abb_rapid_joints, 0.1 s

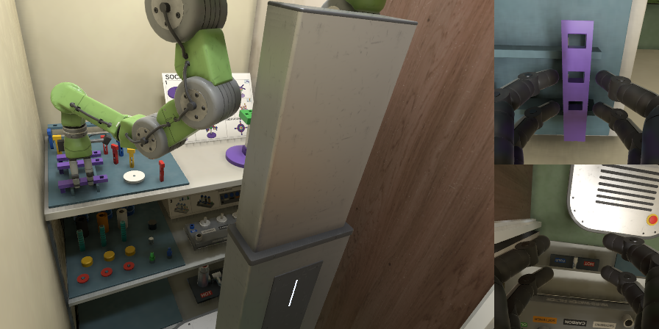R joints -4 -16 -3 81 155 88 58, 215 -185 665, -21 0 -98, -17 99 3, 50, tips 18 -33 147, 18 33 147, -18 33 147, -18 -33 147. L joints 34 -21 56 62 139 120 106, 389 407 892, 0 -1 -100, -100 -1 0, 34, tips 18 25 146, 18 -25 147, -18 -25 147, -18 26 147. Torso joints 832. Base. Camera -535 403 1469, 74 -46 -49, -46 -88 13
T_ROB_R: MoveAbsJ [-3.8,-15.7,-3.3,81.1,154.8,88.2,57.9], vmax, fine, tool0;
T_ROB_R: g_MoveTo 49.9;
T_ROB_R: Set_thumb [18.1,-32.7,146.7];
T_ROB_R: Set_index [18.4,33.2,146.7];
T_ROB_R: Set_middle [-18.4,33.2,146.6];
T_ROB_R: Set_ring [-18.4,-33.0,146.8];
T_ROB_L: MoveAbsJ [34.3,-20.9,56.0,61.6,139.4,119.8,105.5], vmax, fine, tool0;
T_ROB_L: g_MoveTo 34.4;
T_ROB_L: Set_thumb [18.4,25.3,146.4];
T_ROB_L: Set_index [18.4,-25.1,146.6];
T_ROB_L: Set_middle [-18.4,-25.4,146.6];
T_ROB_L: Set_ring [-18.4,25.5,146.7];
Set_torso [831.9];
Set_base [0.0,0.0,0.0];

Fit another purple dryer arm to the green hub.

T_ROB_R: g_MoveTo 50.2;
T_ROB_R: Set_index [18.4,32.9,146.6];
T_ROB_R: Set_middle [-18.4,33.0,146.6];
T_ROB_R: Set_ring [-18.4,-33.9,146.5];
T_ROB_L: MoveAbsJ [34.2,-20.6,55.2,61.7,140.0,118.7,106.1], vmax, fine, tool0;
T_ROB_L: g_MoveTo 34.2;
T_ROB_L: Set_index [18.4,-24.8,146.5];
T_ROB_L: Set_middle [-18.4,-25.5,146.5];
T_ROB_L: Set_ring [-18.4,26.2,146.6];
Set_base [-0.1,0.1,0.0];
